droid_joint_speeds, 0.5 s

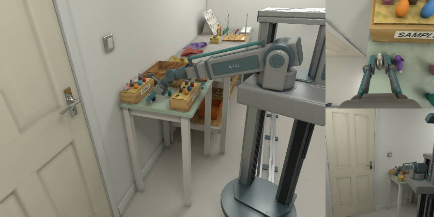R joints 82 72 46 44 20 -30 153, 181 -668 37, 26 -66 -71, -93 -37 0, 22. Torso joints 697. Base. Camera 1067 265 680, -64 -59 -49, -65 76 -7

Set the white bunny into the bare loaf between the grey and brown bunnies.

[0.19, 0.25, -0.020, -0.020, 0.15, -0.58, -0.70, 1.00, 0.000, 0.000, 0.000, 0.000]
